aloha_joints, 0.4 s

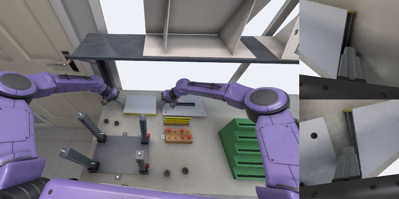R joints 97 16 49 69 -12 -48 24, 579 -10 26, -3 57 -82, -4 82 57, 0. L joints 109 37 29 77 6 -53 2, 567 231 26, 3 -57 -82, -4 82 -57, 0. Torso joints 739. Base. Head 6 52. Camera 126 8 648, 62 6 -78, 10 -99 0
[1.895, 0.651, 0.506, 1.345, 0.096, -0.932, 0.033, 0.00, 1.687, 0.284, 0.859, 1.196, -0.216, -0.834, 0.423, 0.00, 0.739, 0.000, 0.000, 0.000, 0.100, 0.900]

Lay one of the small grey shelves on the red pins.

[1.888, 0.630, 0.511, 1.354, 0.095, -0.901, 0.034, 0.00, 1.678, 0.254, 0.857, 1.180, -0.216, -0.818, 0.430, 0.00, 0.739, 0.000, 0.000, 0.000, 0.100, 0.899]
